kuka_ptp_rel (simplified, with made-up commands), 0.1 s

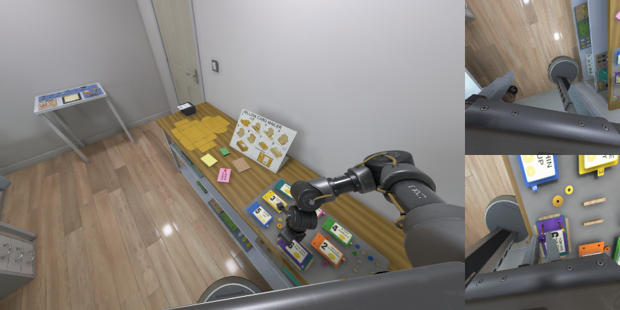R joints 66 41 -115 123 -64 -37 -46, 309 -263 99, 0 0 -100, 55 -84 0, 15. L joints -1 134 11 121 -71 41 134, 349 468 570, 0 0 -100, 0 -100 0, 110. Torso joints 921. Base. Head -7 46. Camera 130 -9 818, 69 -9 -72, -12 -99 0

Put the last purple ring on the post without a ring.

R: PTP_REL {A1 -0.25, A2 -0.11, A3 0.02, A4 -0.40, A5 0.23, A6 -0.05, A7 -0.33}
R: GRIP(11.6)
L: PTP_REL {A1 -0.05, A2 -0.02, A3 -0.05, A4 -0.09, A5 0.00, A6 -0.03, A7 -0.10}
